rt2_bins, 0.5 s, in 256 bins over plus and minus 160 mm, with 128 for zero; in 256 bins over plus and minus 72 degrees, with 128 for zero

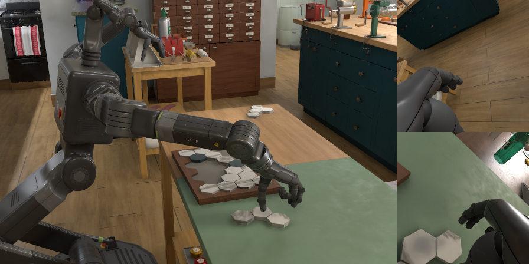R 381 -746 55, 0 1 -100, 100 -7 0, 65, tips 15 7 124, 24 87 126, 7 87 125, -10 40 66, -21 39 60. L 439 482 214, 0 -1 -100, -96 -26 0, 96, tips 15 12 123, 21 -106 124, 4 -106 125, -13 -107 122, -28 -104 102. Base. Camera -191 -1654 640, 35 87 -34, 93 -38 -3

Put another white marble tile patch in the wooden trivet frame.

0 128 127 122 128 128 128 81 128 128 128 128 128 128 128 128 128 128 128 128 128 128 128 128 128 128 128 128 128 0 128 128 128 128 128 128 128 128 128 128 128 128 128 128 128 128 128 128
